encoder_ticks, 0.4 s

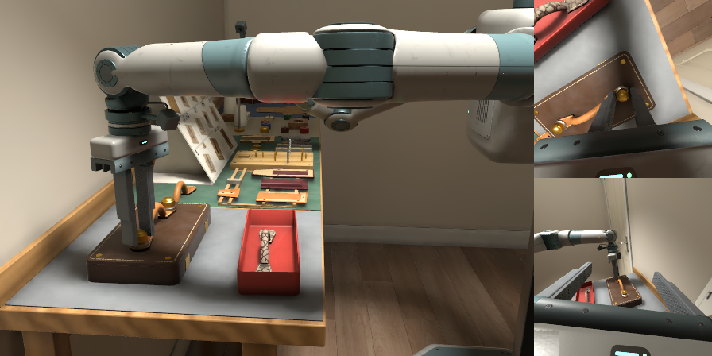R joints 56 29 -35 94 -74 51 -24, 711 -15 283, 24 97 -7, 93 -25 -26, 128. L joints 94 39 -98 60 -84 87 1, 751 400 66, -1 0 -100, 34 94 0, 31. Torso joints 610. Base. Camera 456 1162 398, 11 -95 -29, -99 -11 0
2688,2378,1649,3117,1208,2626,1774,128,3120,2496,931,2733,1088,3037,2057,31,610,0,0,2048

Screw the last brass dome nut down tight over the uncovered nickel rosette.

2687,2378,1649,3117,1208,2626,1773,128,3124,2497,922,2736,1094,3030,2771,31,610,0,0,2048
